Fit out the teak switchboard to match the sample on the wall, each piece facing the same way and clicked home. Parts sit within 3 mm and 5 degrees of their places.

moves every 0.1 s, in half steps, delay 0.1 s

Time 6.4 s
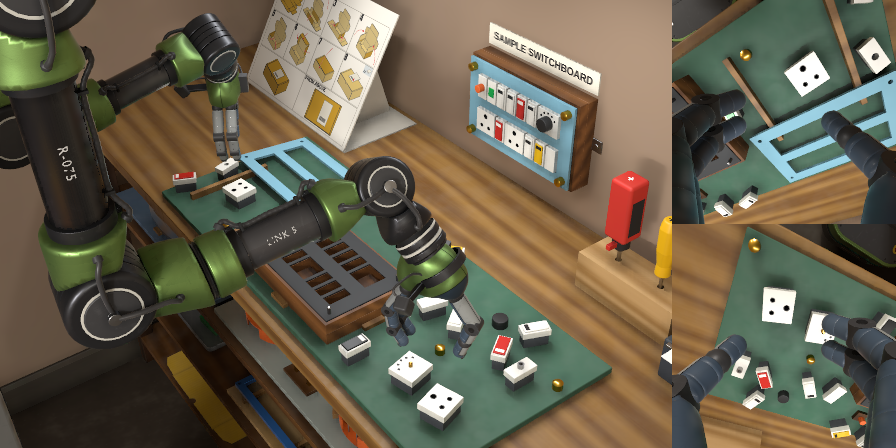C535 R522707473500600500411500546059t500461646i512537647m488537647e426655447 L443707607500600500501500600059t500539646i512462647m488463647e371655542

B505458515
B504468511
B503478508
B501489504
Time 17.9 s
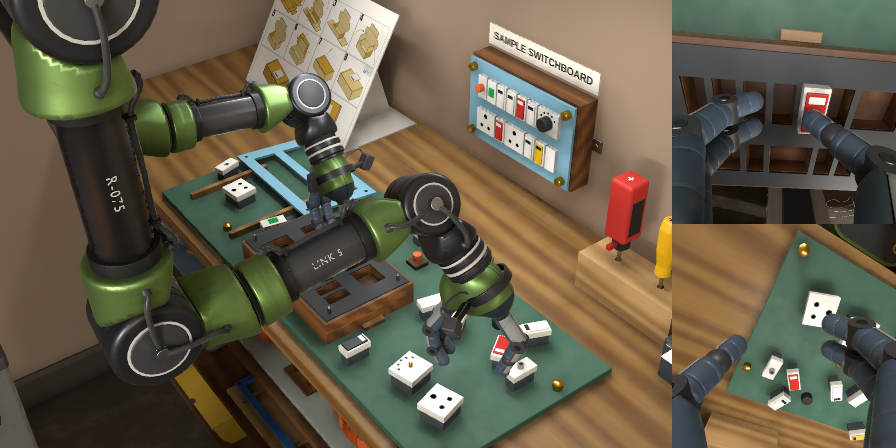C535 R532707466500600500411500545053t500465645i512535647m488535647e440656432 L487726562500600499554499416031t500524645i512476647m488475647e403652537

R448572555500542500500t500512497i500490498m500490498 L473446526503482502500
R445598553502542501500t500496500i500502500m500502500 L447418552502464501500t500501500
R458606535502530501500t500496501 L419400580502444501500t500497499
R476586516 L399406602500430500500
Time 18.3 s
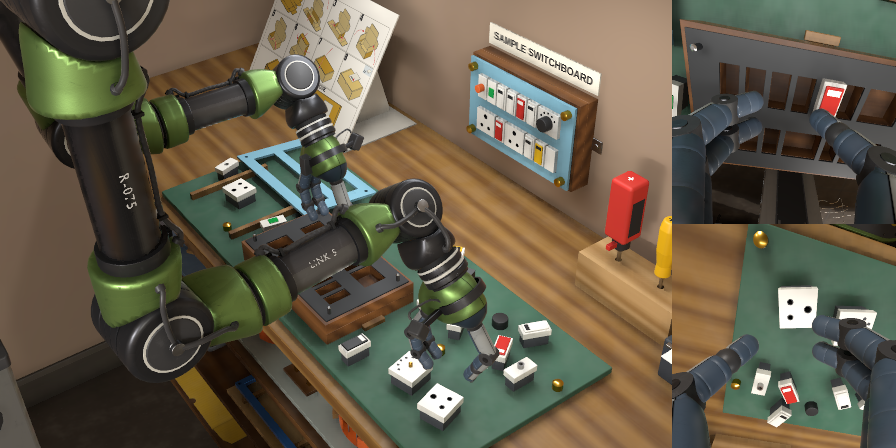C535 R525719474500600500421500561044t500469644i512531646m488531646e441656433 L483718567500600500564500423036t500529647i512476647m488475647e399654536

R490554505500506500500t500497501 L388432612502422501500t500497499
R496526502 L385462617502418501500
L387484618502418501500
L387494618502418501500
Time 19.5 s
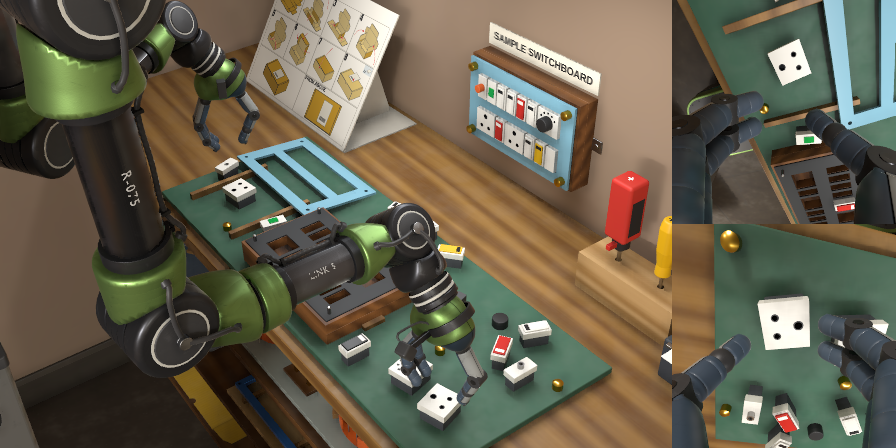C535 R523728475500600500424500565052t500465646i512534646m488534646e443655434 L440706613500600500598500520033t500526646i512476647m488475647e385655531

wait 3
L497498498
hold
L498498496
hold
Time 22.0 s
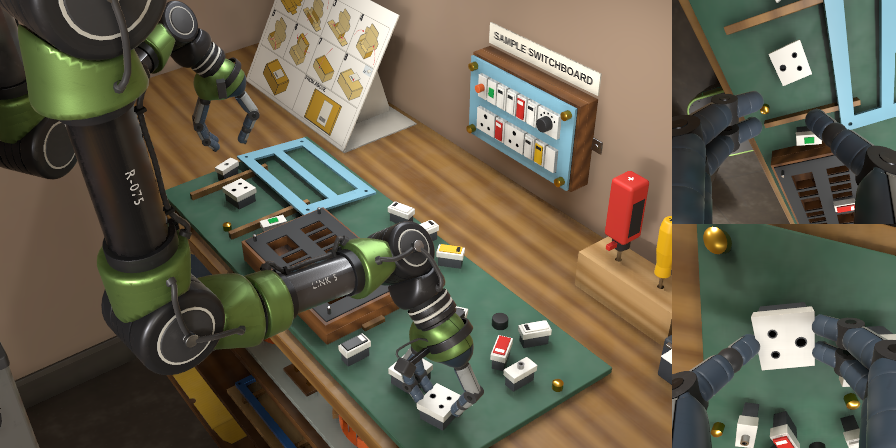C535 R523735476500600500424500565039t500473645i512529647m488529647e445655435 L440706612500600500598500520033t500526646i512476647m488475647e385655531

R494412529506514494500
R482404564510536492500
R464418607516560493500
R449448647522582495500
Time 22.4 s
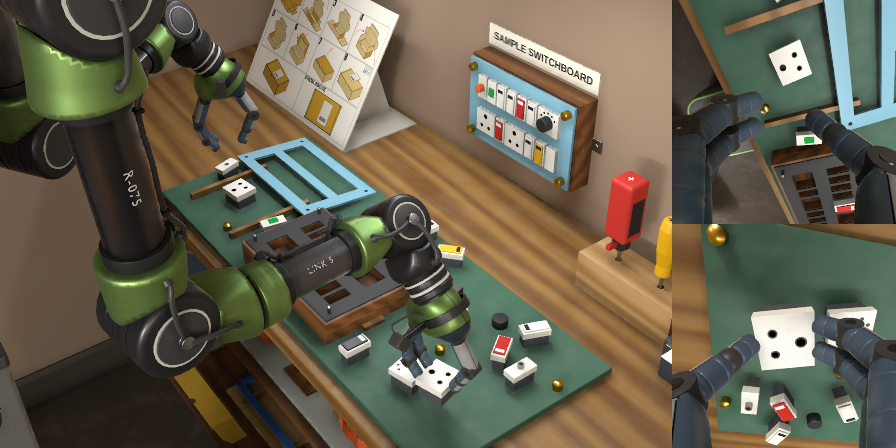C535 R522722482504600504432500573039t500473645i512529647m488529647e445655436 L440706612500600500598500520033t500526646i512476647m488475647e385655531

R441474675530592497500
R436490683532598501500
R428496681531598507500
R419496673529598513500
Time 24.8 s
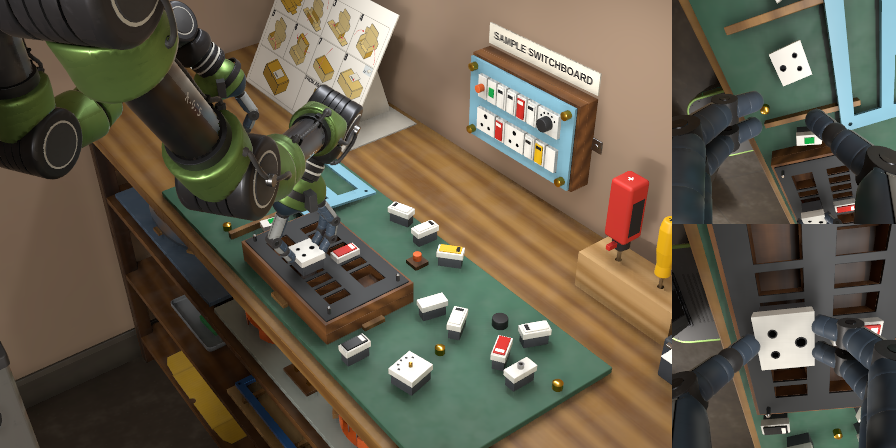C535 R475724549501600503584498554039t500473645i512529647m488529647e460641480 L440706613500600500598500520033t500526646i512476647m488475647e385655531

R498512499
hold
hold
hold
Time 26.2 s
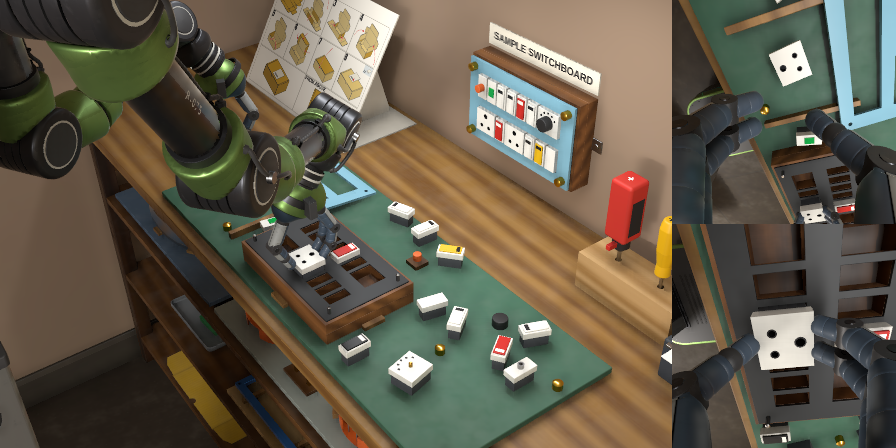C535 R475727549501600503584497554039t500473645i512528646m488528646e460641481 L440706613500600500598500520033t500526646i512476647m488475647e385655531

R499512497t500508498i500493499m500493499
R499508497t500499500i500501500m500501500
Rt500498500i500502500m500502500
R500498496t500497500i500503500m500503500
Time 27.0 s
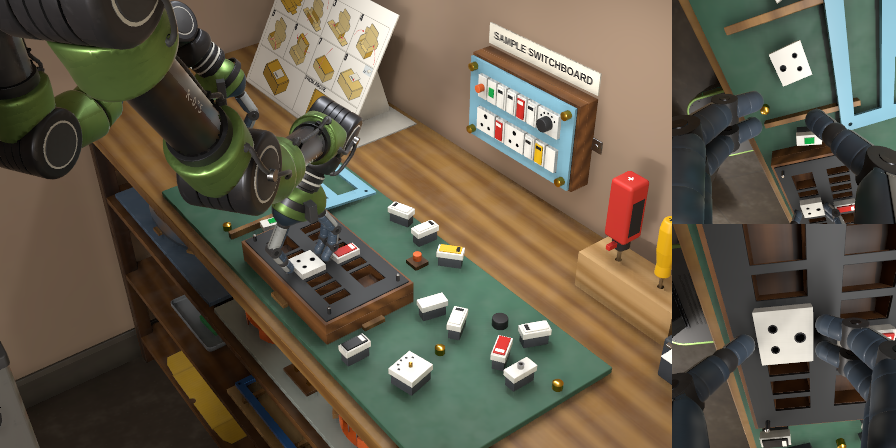C535 R475727549501600503584497554049t500467645i512534647m488534647e460641481 L440706613500600500598500520033t500526646i512476647m488475647e385655531

R541480525508500484500
R544492529509500482500
R531508519
R516522508
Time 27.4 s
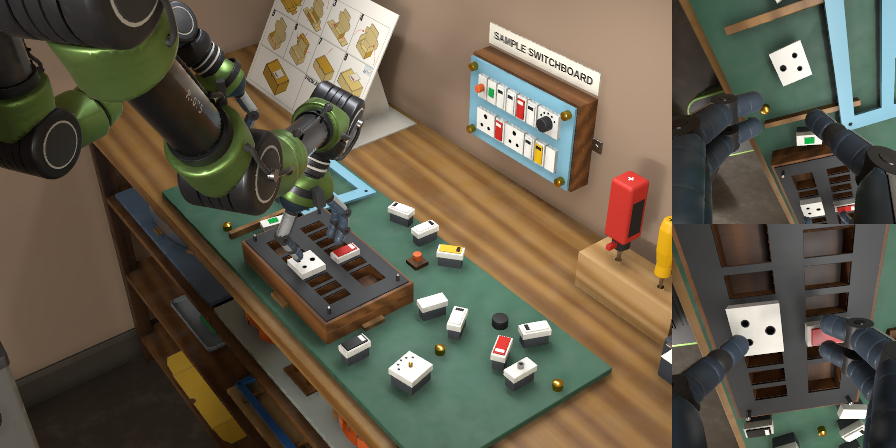C535 R481723553510599507583488554055t500463645i512536647m488536647e461640482 L440706613500600500598500520033t500526646i512476647m488475647e385655531

R504530500
R500530496
R499526495t500500501
hold
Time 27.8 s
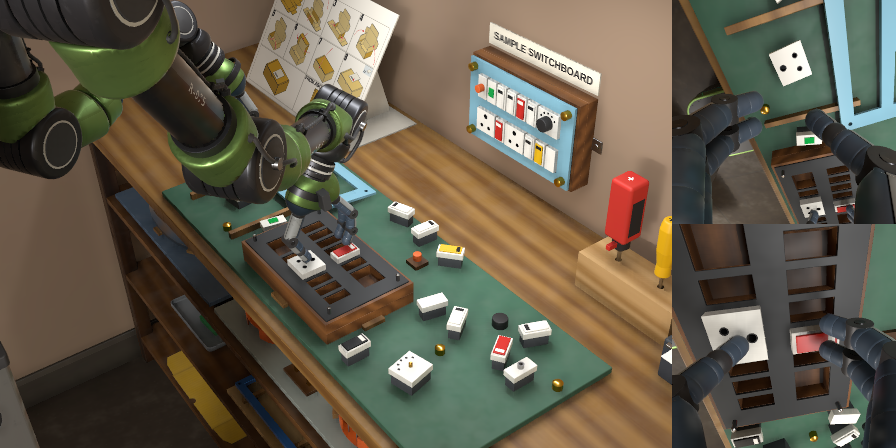C535 R483726554510599507583487554054t500464644i512536647m488536647e462637485 L439706612500600500598500520033t500526646i512476647m488475647e385655531

Rt500498502
hold
Rt500497503
hold
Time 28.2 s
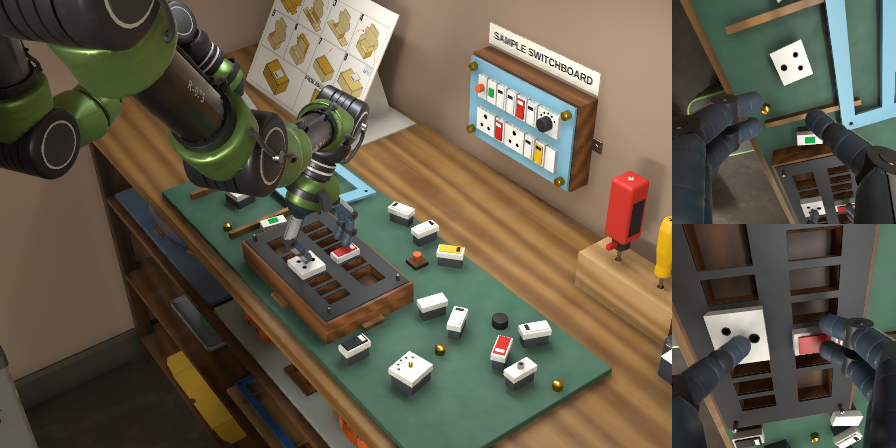C535 R482726554509599507583489554053t500465644i512536647m488536647e463637486 L439706612500600500598500520033t500526646i512476647m488475647e385655531

R500512496504502493500t500497503 L500498500500506500500t500507500i500492500m500493500
R501496498t500496503 L502498501500516500500t500513500i500486500m500487500
R509474496508494491500 L501500505500538500500
R526452492513482489500 L504502509500568500500
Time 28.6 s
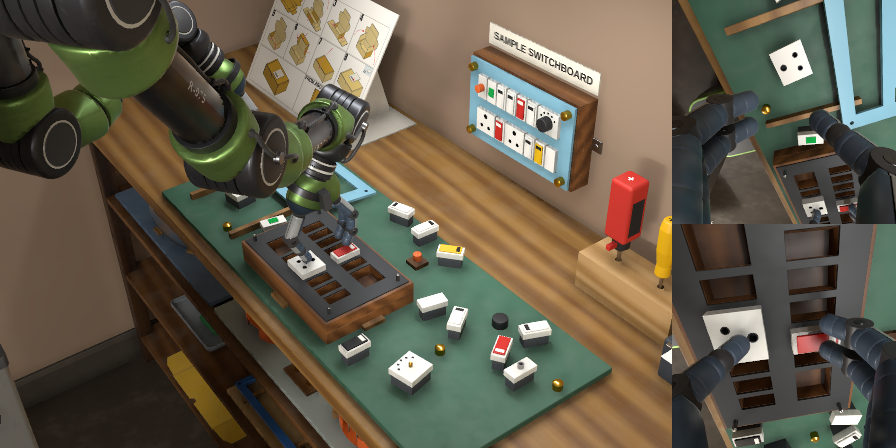C535 R483725554510599507583488554055t500463647i512536647m488536647e462638484 L440706613500600500599500515049t500534646i512467647m488468647e385655533

R554426484520460482500t500499500 L502520513500592500500
R587404475526436472500t500502498 L502550513500608500500
R609406454524420463500 L502584513498610499500
R616428427513410459500 L502606513498608499500
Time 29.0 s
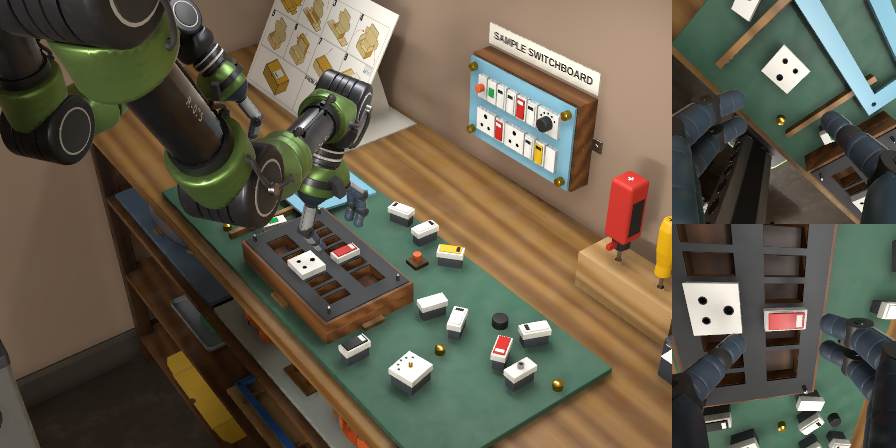C535 R491716554516597519571476566057t500461647i512536647m488536647e460644476 L440710615499600500596501473059t500539646i512462647m488463647e388654540

R610460391497408463500 L503598511498588499500
R596484360477408468500 L503570507500560500500
R584494333466408475500 L502538501500532500500
R575498321460408478500
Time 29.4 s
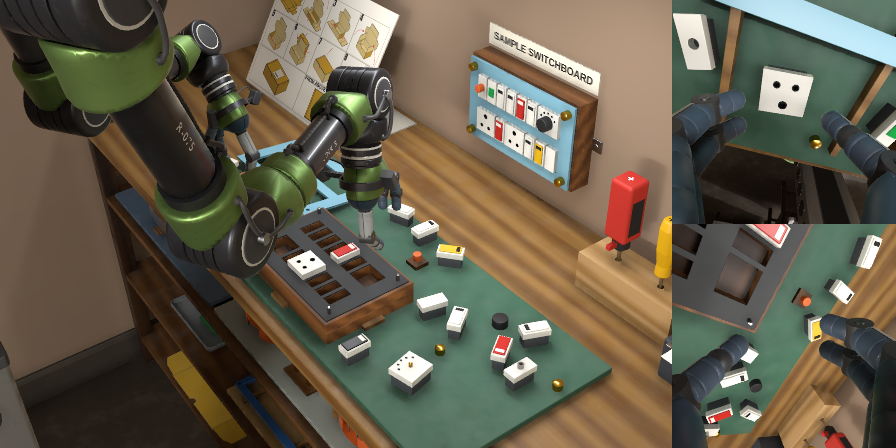C535 R511707536521593531517465592056t500463646i512536647m488536647e457651458 L441727617500600500567500426059t500539646i512462647m488463647e395651554

R568498310455406485500
R559498302453406493500
R553500299453404500500
R550500304457404505500
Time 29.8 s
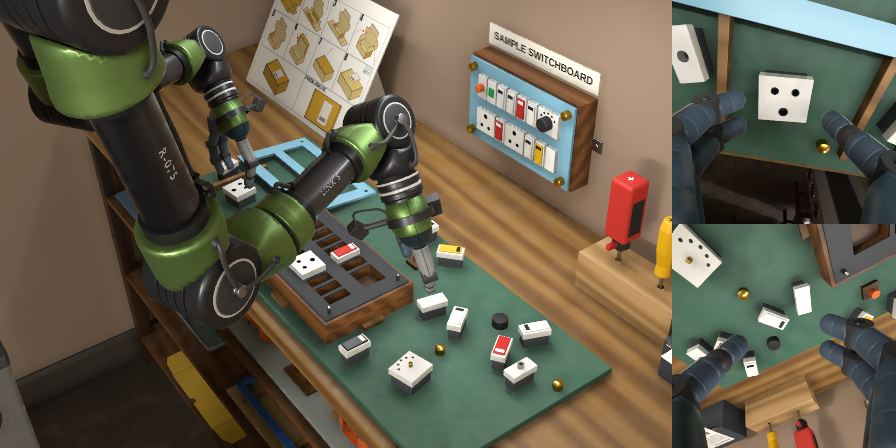C535 R521707510516596521470484594056t500463646i512536647m488536647e453654447 L440728617500600500565500424059t500539646i512462647m488463647e395650554

R553500315464404506500
R557500329473404507500
R550500355480418506500
R535500395485440505500
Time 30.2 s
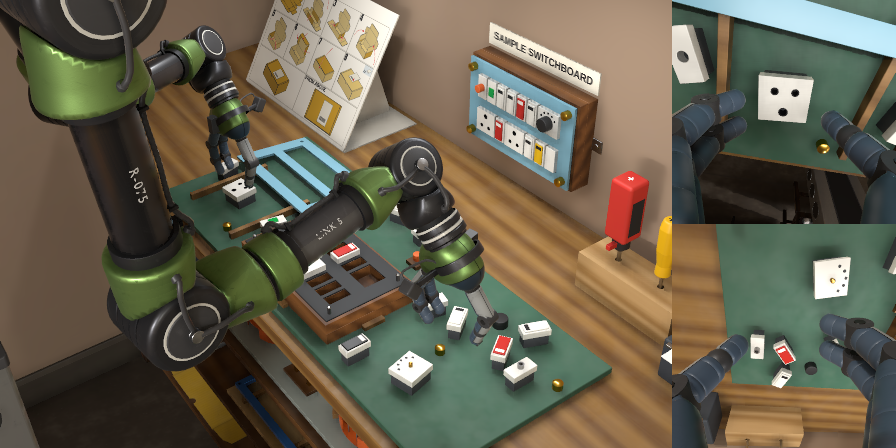C535 R530707476503600505421499561056t500463646i512536647m488536647e443656434 L441728617500600500565500424059t500539646i512462647m488463647e395650554

R518498436491464504500
R507500469495482501500 L498500499500502500500
hold
R500500496
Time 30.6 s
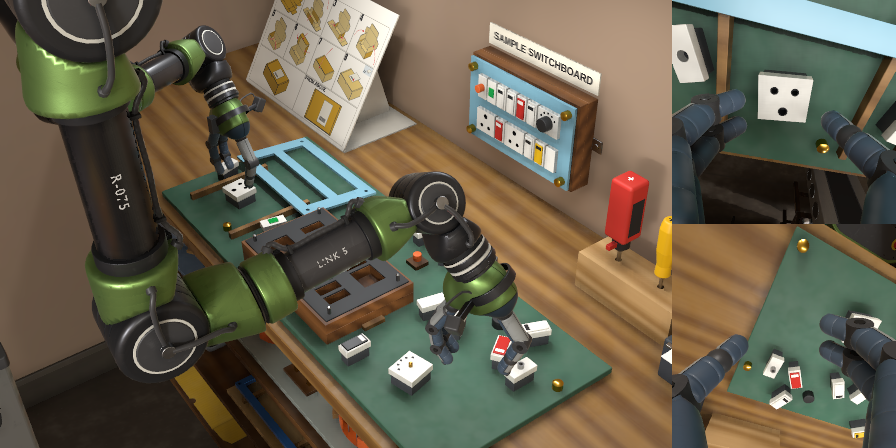C535 R534707466500600500410499543056t500463646i512536647m488536647e441656433 L441728617499600500565500424059t500539646i512462647m488463647e395650554

L498498499
hold
L499498497
L501506498501498498500
L501516498
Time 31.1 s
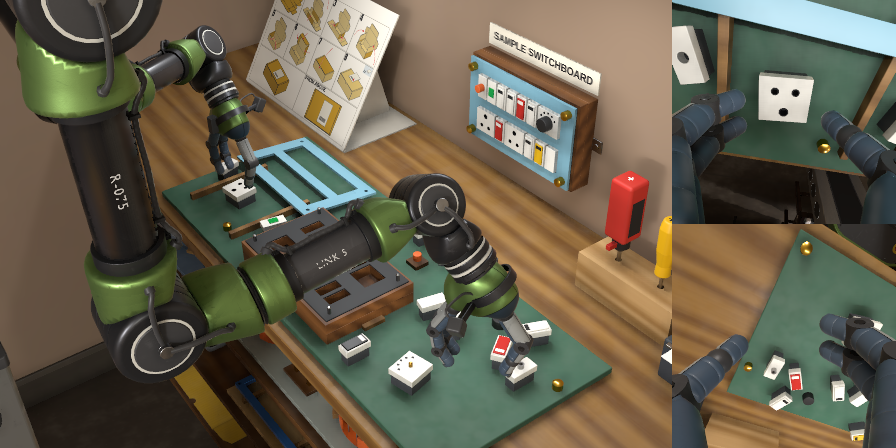C535 R534707465500600500410500543056t500463646i512536647m488536647e441655433 L441728617499600500564500423059t500539646i512462647m488463647e395650555

L501532498
L500540500
L500536500
L500522500t500496500i500504500m500504500
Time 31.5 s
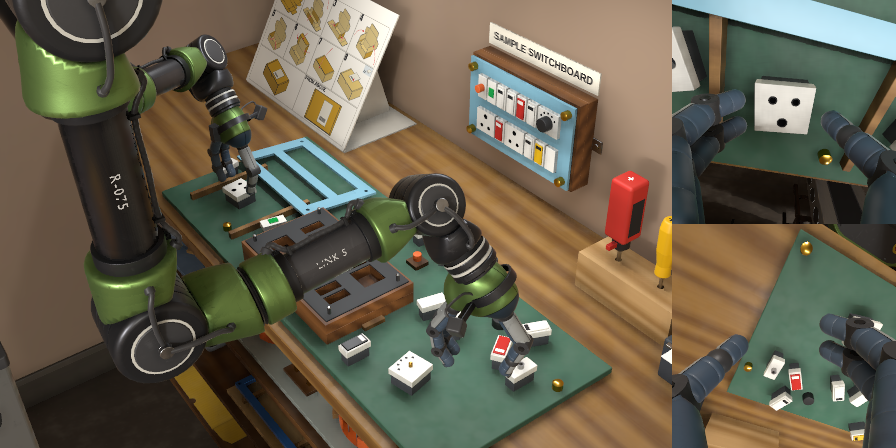C535 R534707465500600500410500543056t500463646i512536647m488536647e441656433 L441734617500600500565500424059t500539646i512462647m488463647e396649556

L499510497t500495500i500505500m500505500
L499504497t500495500i500505500m500505500
Lt500495500i500505500m500505500
Lt500494500i500505500m500506500
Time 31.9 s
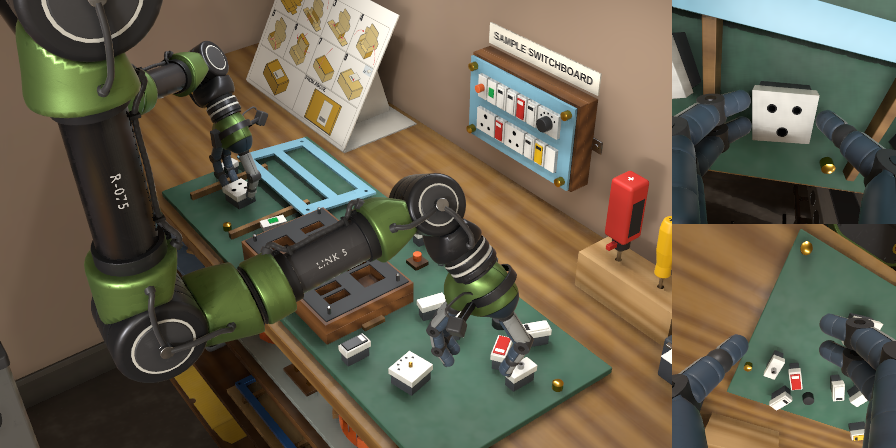C535 R534707465500600500410500543056t500463646i512536647m488536647e441655433 L441736617500600500565500424049t500533646i512467647m488468647e396649557

Lt500494500i500505500m500506500
Lt500499500i500501500m500501500
Lt500492498i500506499m500506499
Lt500485495i500511497m500512497
L498490499t500480493i500515496m500516495
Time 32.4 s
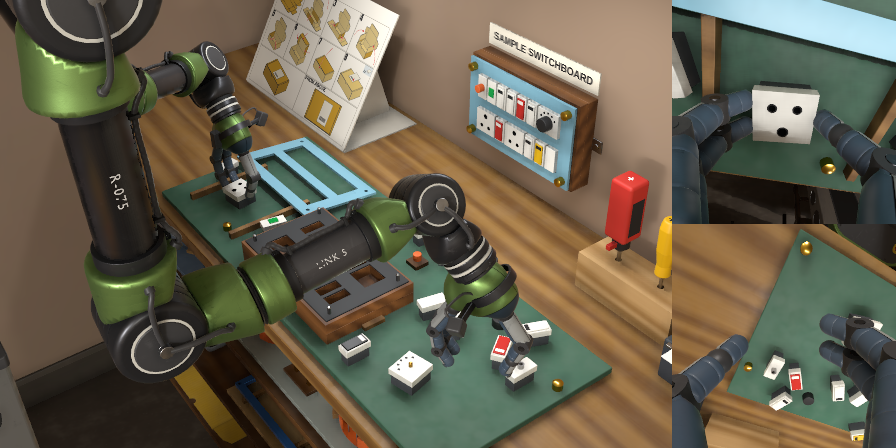C535 R534707465500600500410500543056t500463646i512536647m488536647e441655433 L441736617500600500565500424045t500531646i512469647m488469647e396649557

L498474499i500515496
L503446502505506499500i500516496m500517496
L514414508512518496500t500482495
L525404506520542494500
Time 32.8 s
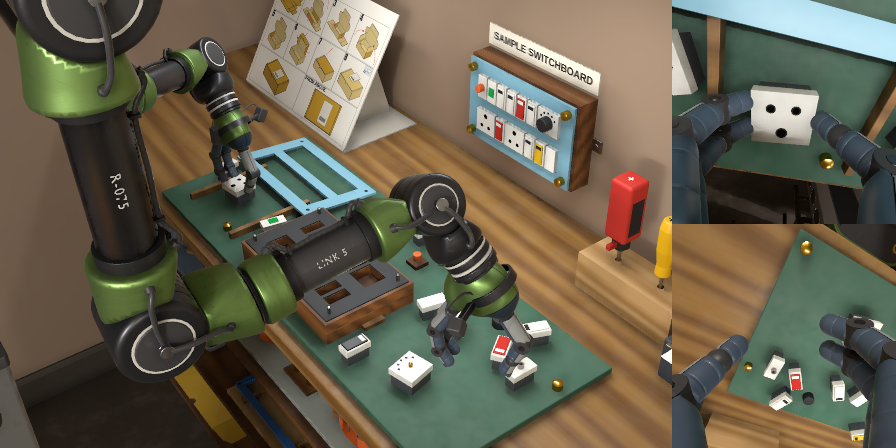C535 R534707465500600500410500543056t500463646i512536647m488536647e441656433 L441732618500600501565500424043t500529645i512469647m488469647e396650556

L537418497522570495500
L547448484525594497500
L556474477526606499500
L561488472528612500500
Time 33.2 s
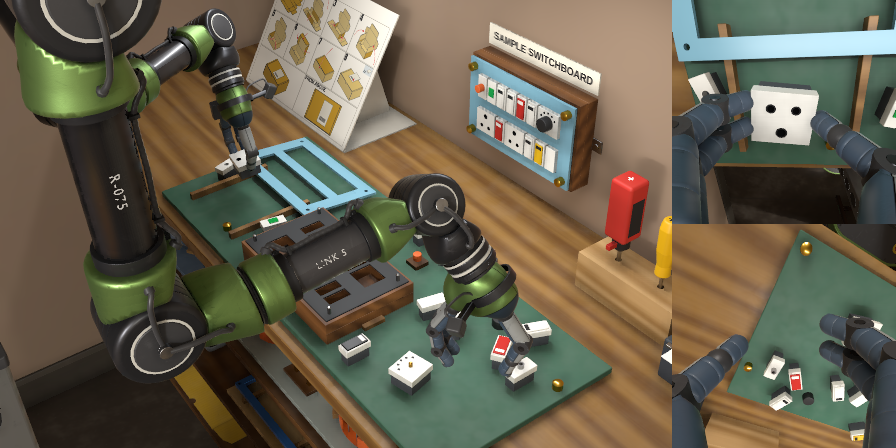C535 R534707465500600500410500543056t500463646i512536647m488536647e441655433 L446719618506599512536509407043t500529645i512469647m488469647e396651552

L565496469528614503500
L565498462530614504500
L563498454528612508500
L557498441524612510500
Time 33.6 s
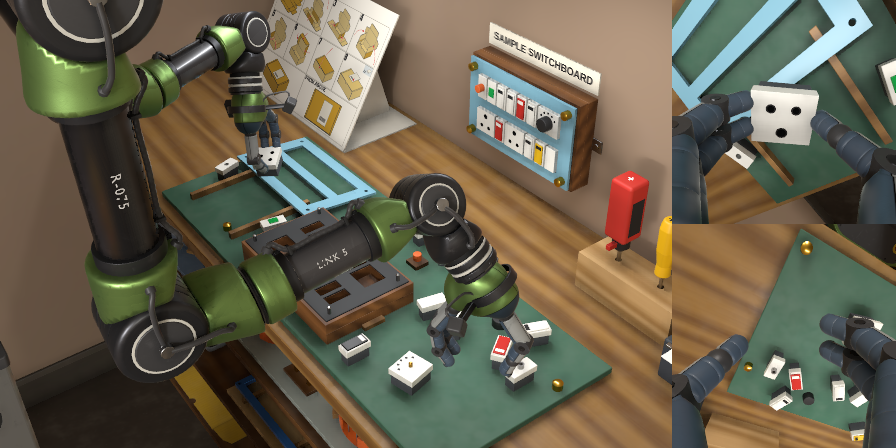C535 R534707465500600500410500543056t500463646i512536647m488536647e441655433 L459718613517596522467527410043t500529645i512469647m488469647e401651549

L551498430522612513500
L541498420517612518500
L532498412515612521500
L520498405511612525500
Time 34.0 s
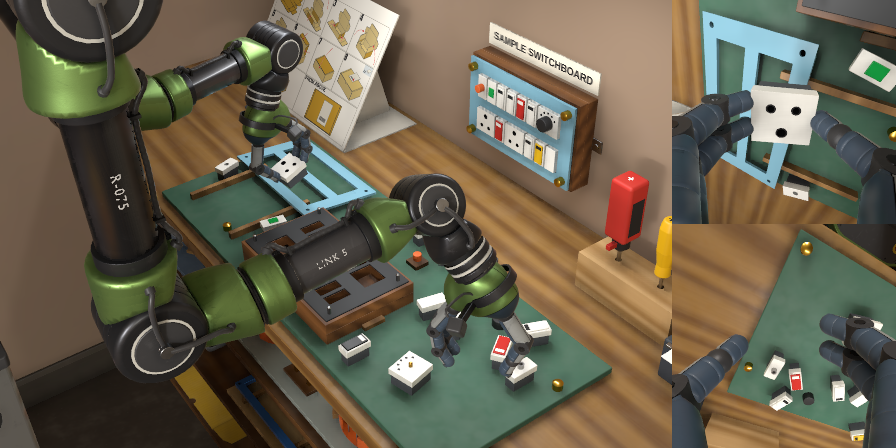C535 R534707465500600500410500543056t500463646i512536647m488536647e441655433 L467718602524595521418531452043t500529645i512469647m488469647e402652542

L512498402510612527500
L505500403507612527500
L499500404505612526500
L491500406502614527500
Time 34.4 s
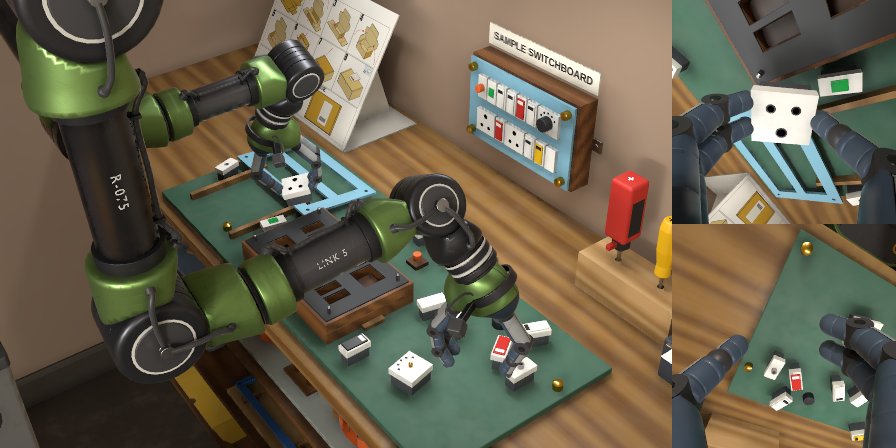C535 R534707465500600500410500543056t500463646i512536647m488536647e441655433 L470718588521597513402520505043t500529645i512469647m488469647e401653537

L487498408502614527500
L482504417500606528500
L479514431499590525500
L479518450497566521500
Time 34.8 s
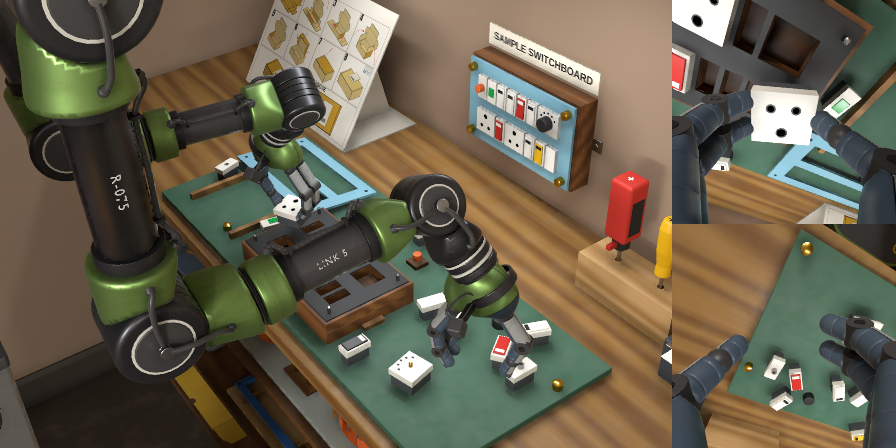C535 R534707465500600500410500543056t500463646i512536647m488536647e441655433 L468718571509600503428504569043t500529645i512469647m488469647e393655530

L480516471496538514500
L485508486498516508500
L490504494
hold
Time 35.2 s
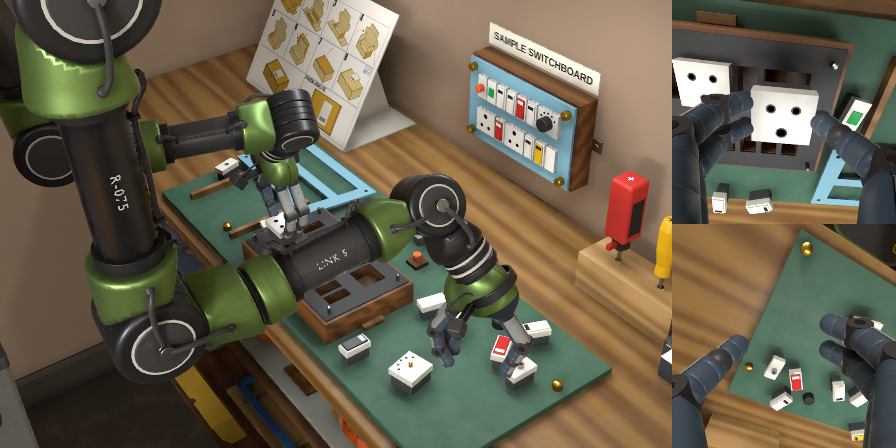C535 R534707465500600500410500543056t500463646i512536647m488536647e441655433 L465721566501600501445500583043t500529645i512469647m488469647e391655529

hold
hold
L497500501497502501500
L496504502496502500500
L496510502494502499500
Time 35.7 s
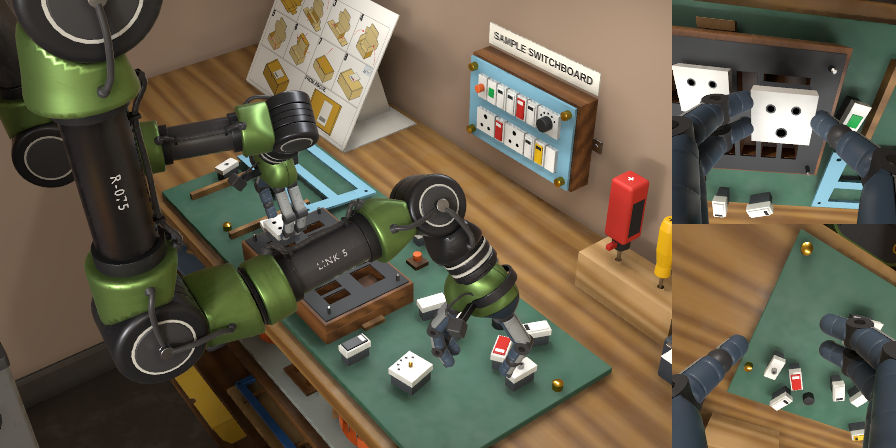C535 R534707465500600500410500543056t500463646i512536647m488536647e441655433 L464721566500600500445500583043t500529645i512469647m488469647e391655528

L495518501497502498500
L496522500
L496522500
L497516501
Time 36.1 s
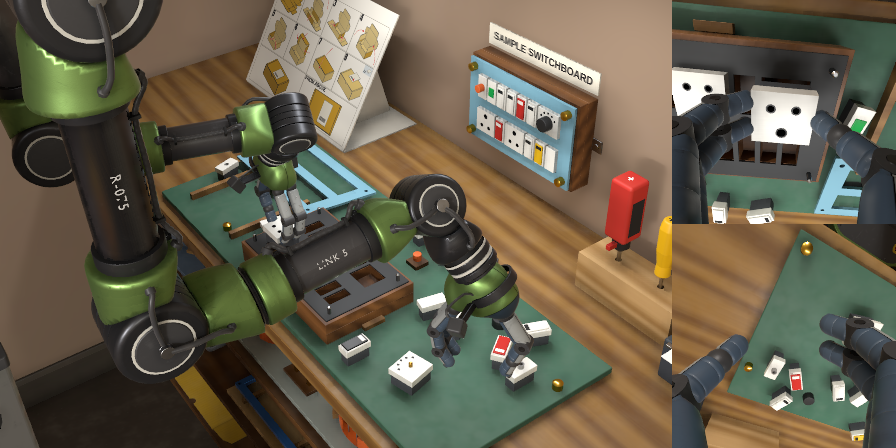C535 R534707465500600500410500543056t500463646i512536647m488536647e441656433 L464724566501600498446502584043t500529645i512469647m488469647e391655529

L498512499
L498506499
hold
hold
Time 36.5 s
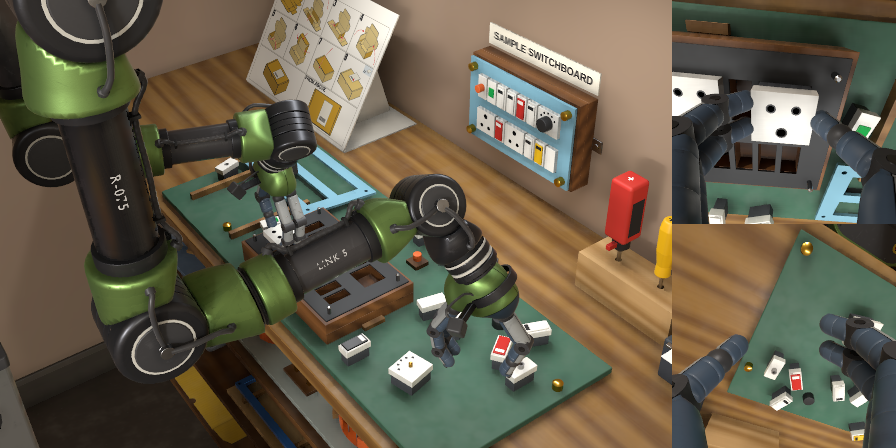C535 R534707465500600500410500543056t500463646i512536647m488536647e441655433 L464726566501600498446502584043t500529645i512469647m488469647e391655529

hold
L497504501t500475492i500523493m500524493
L497510501t500471489i500526491m500526491
L498516499m500527491
L498516499t500477493i500520495m500520495
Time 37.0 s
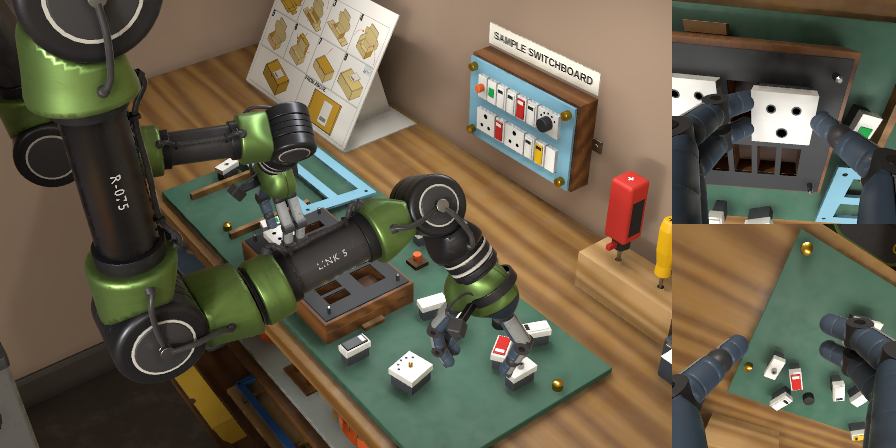C535 R534707465500600500410500543056t500463646i512536647m488536647e441655433 L464728566501600498446502584042t500529645i512470646m488470646e391655529

L498512499t500492498i500507499m500507499
L498508499t500501500i500499500m500499500
Lt500502500i500498500m500498500
L498498499t500503500i500497500m500497500
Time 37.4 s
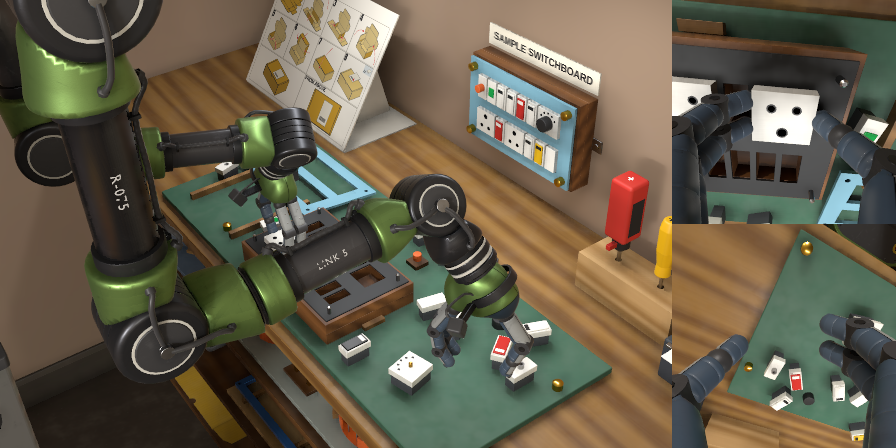C535 R534707465500600500410500543056t500463646i512536647m488536647e441655433 L464729566501600498446502584045t500531645i512468647m488469647e392655529

L497482501t500504500i500496500m500496500
L499466497498500499500t500507500i500494500m500495500
L508464484497500498500i500496500
L518470466495500497500
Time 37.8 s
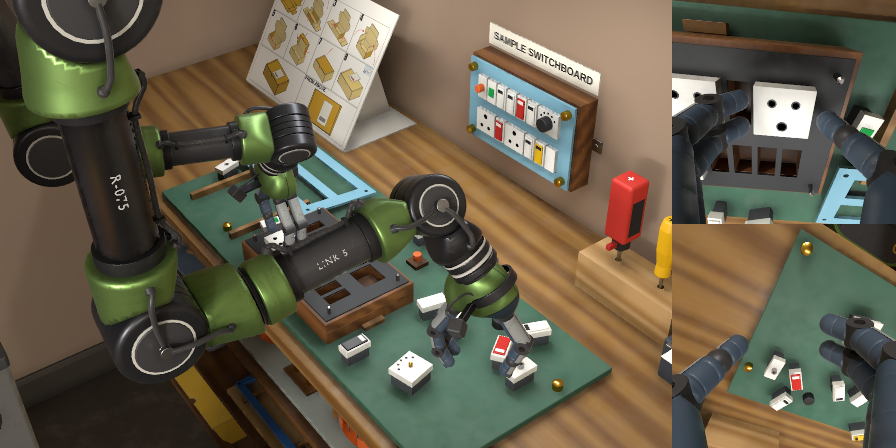C535 R534707465500600500410500543056t500463646i512536647m488536647e441655433 L464726566501600498446503584055t500536645i512464647m488464647e391655529

L527482455495500497500t500501501
L529492452495500497500
L522510464495500497500
L510524480
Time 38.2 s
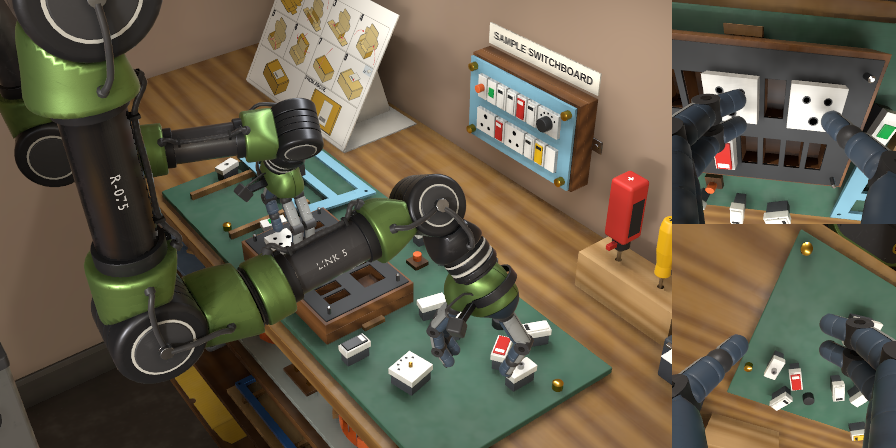C535 R534707465500600500410500543056t500463646i512536647m488536647e441655433 L469724558503600495446506584058t500538646i512463647m488463647e393655528

L501532494
L498530499
L498528499
L498524499
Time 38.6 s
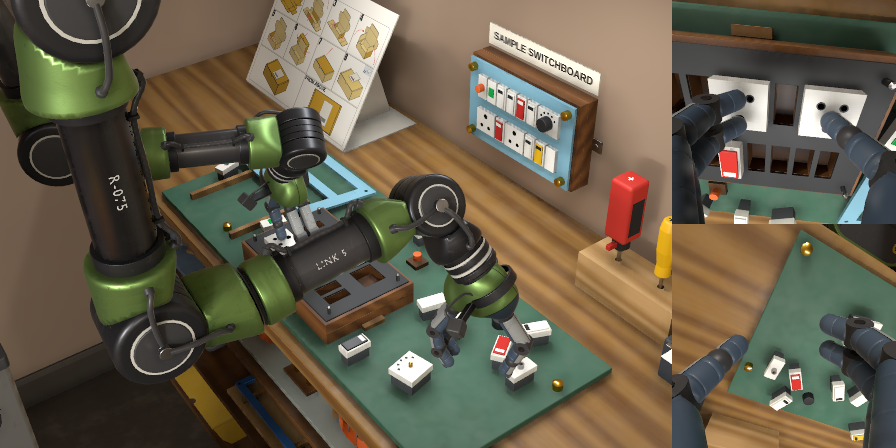C535 R533707465500600500410500543056t500463646i512536647m488536647e441655433 L469726558503600495446506584058t500538645i512463647m488463647e394655529

Lt500501501
hold
hold
Lt500501502
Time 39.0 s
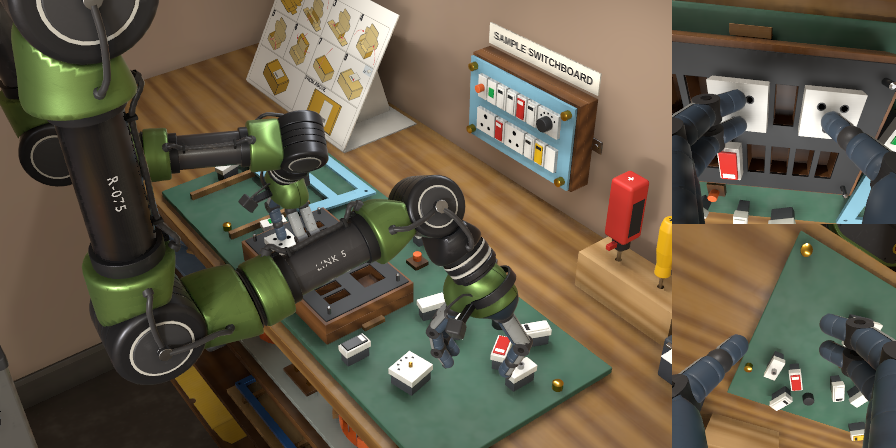C535 R534707465500600500410500543056t500463646i512536647m488536647e441655433 L469727558502600497446504584058t500538644i512463647m488463647e395655529

L497512501t500500502i500501500m500501500
L497494501493502496500t500499502
L509474508493500496500
L527450521496496495500
L560420543500488496500
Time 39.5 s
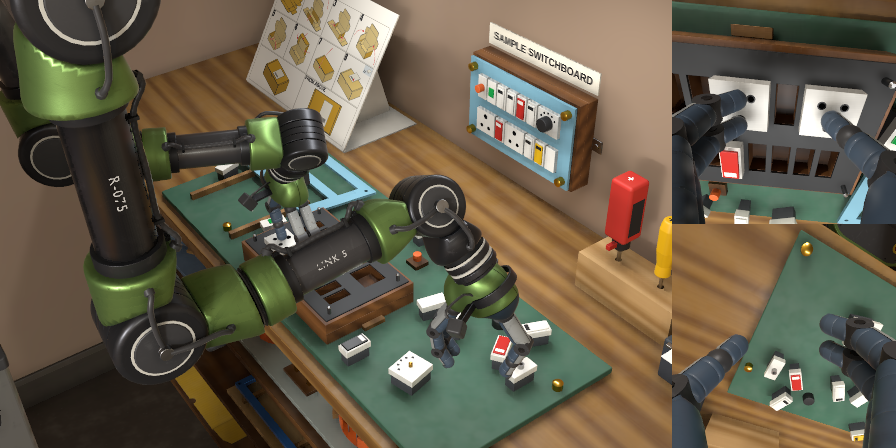C535 R534707465500600500410500543056t500463646i512536647m488536647e441656433 L470725558503600495446506584057t500538646i512463647m488463647e395655529

L591396566502480497500t500500499
L621378587504474498500
L637368599504472498500
L644366603505472496500
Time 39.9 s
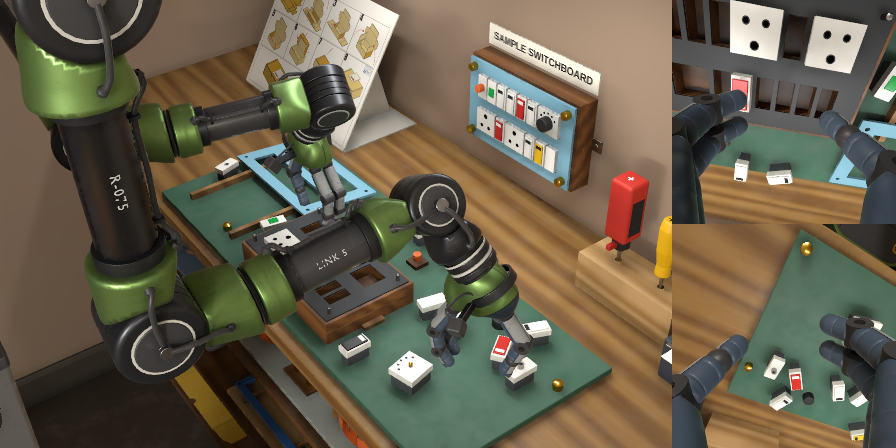C535 R534707465500600500410500543056t500463646i512536647m488536647e441656433 L486708569505600497437506577057t500537645i512463647m488463647e414650535

L641366603507472497500
L631384597505472499500
L618412592503472502500
L586446570500476507500
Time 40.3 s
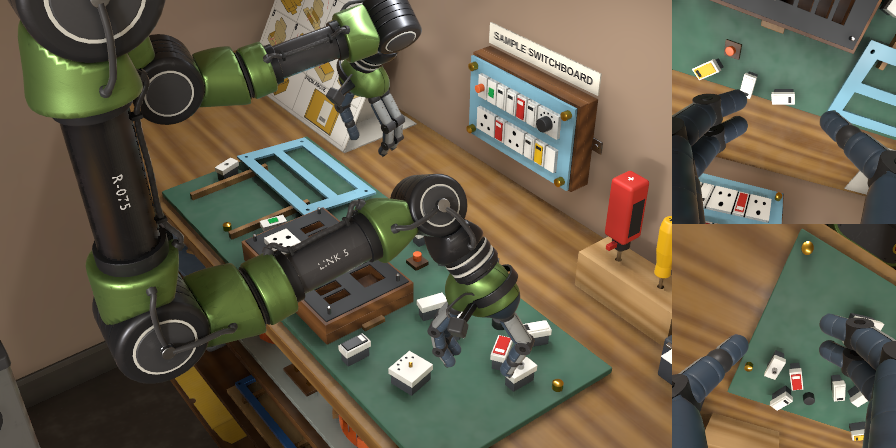C535 R534707465500600500410500543056t500463646i512536647m488536647e441656433 L507690584507600500427505568057t500538645i512463647m488463647e434638544

L544472543498484511500
L510488518498492511500
hold
hold
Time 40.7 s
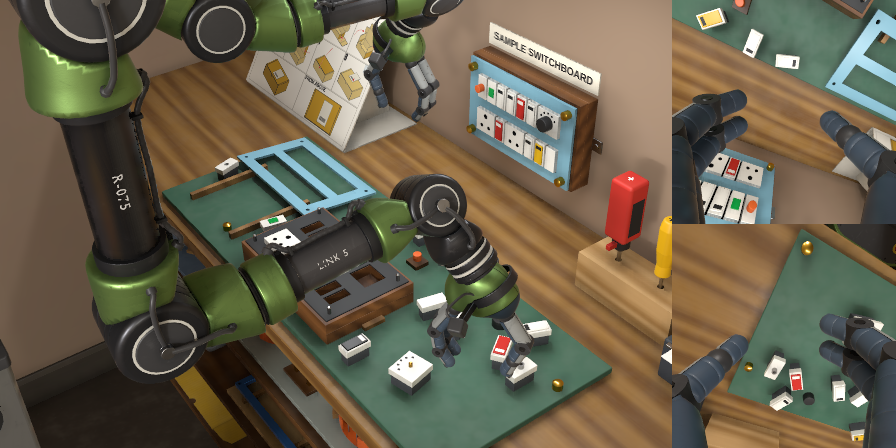C535 R534707465500600500410500543056t500463646i512536647m488536647e441655433 L517683594501600500420501560057t500538645i512463647m488463647e450622552

hold
hold
hold
hold
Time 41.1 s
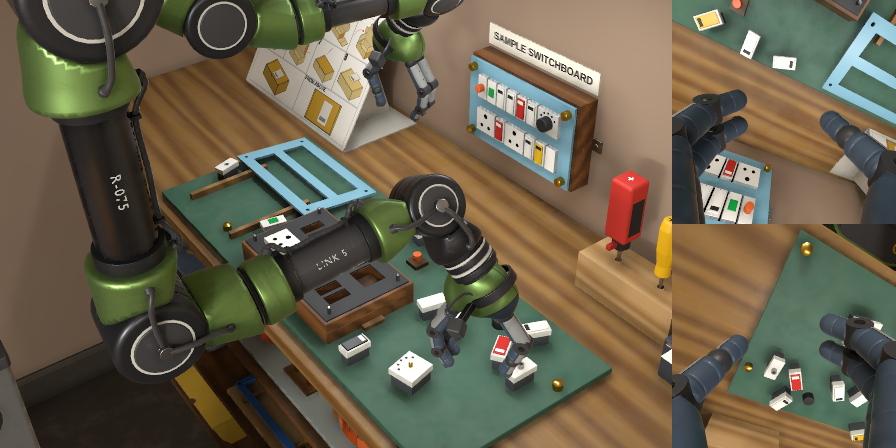C535 R534707465500600500410500543056t500463646i512536647m488536647e441655433 L517683594500600500419500559057t500538645i512463647m488463647e450621552

R498498499 L497500501
Re503506502 L497504501e505500503
Re503514502 L496510500e505506503
Re505520503 L497518498e505514503
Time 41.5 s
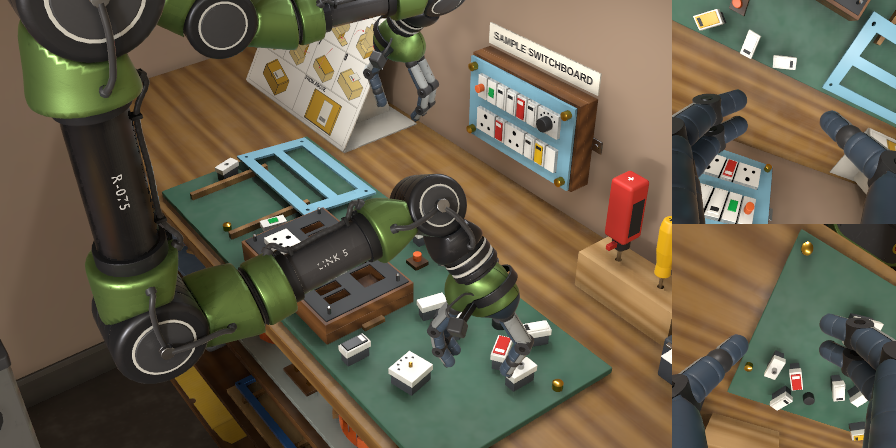C535 R534707465500600500410500543056t500463646i512536647m488536647e441656433 L517684594500600500419500559057t500538645i512463647m488463647e450621552

Re505526503 L497522498e505520503
Re507532504 L498528499e505524503
Re507538504 L497534501500500500500e505530503
R497496501e509542505 L497538501e505536503
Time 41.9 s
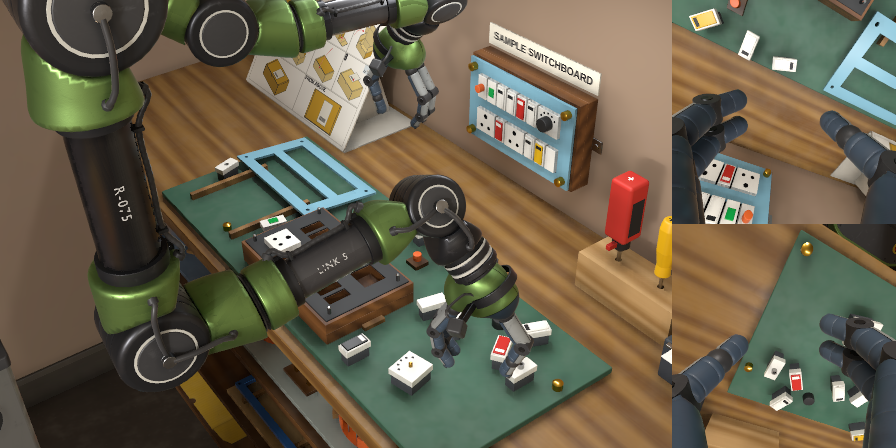C535 R534707465500600500410500543056t500463646i512536647m488536647e441659433 L517687594500600500419500559057t500538645i512463647m488463647e450625552

Re510546506 L496542500e503540502
Re512548507 L497546498e503544502
Re514550508 L497550498e503546502
R498498499e516552508 L497554498e503546502
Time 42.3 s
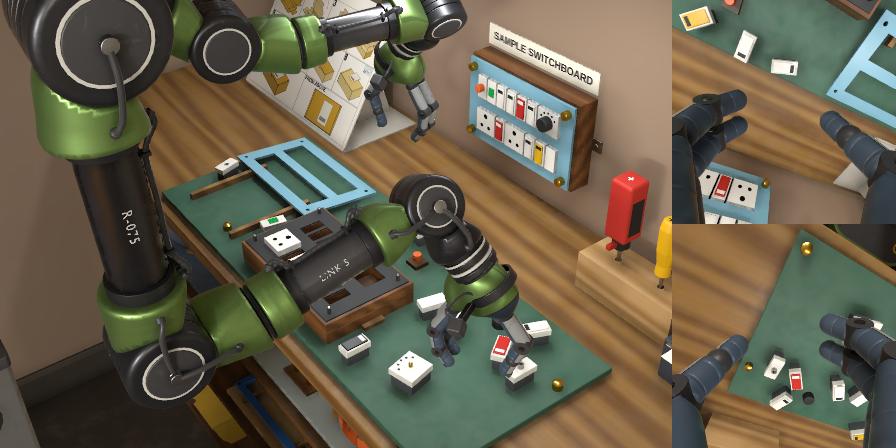C535 R534707465500600500410500543056t500463646i512536647m488536647e442666433 L517694594500600500419500559057t500538645i512463647m488463647e450632552

Re516552508 L497556501e505546503
Re518552509 L497556501e505546503
Re518552509 L497556501e505546503
Re520552510 L497556498e503548502
